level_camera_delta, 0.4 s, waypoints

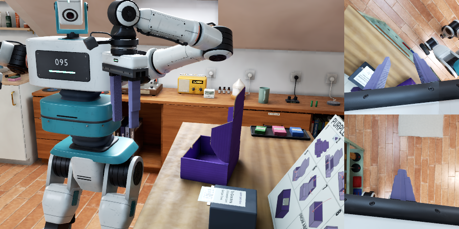R -570 322 939, -10 94 -33, -96 0 28, 0. L -113 258 836, 0 100 0, -68 0 73, 60. Base. Camera 1350, 1 28 96, 100 -2 0

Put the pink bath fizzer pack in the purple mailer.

R500500501500500500501 L500500501500500500500 B379497536
